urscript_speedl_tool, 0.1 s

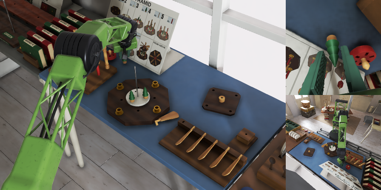R -164 1148 1508, -11 93 36, -96 0 -29, 28. Base. Camera 1950, -4 68 73, 100 6 0

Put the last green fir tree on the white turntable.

speedl(in_tool([0.000, 0.000, 0.000, 0.04, -0.01, -0.02]), a=5)
rq_move(255)
set_base([0.000, 0.000, 0.00])
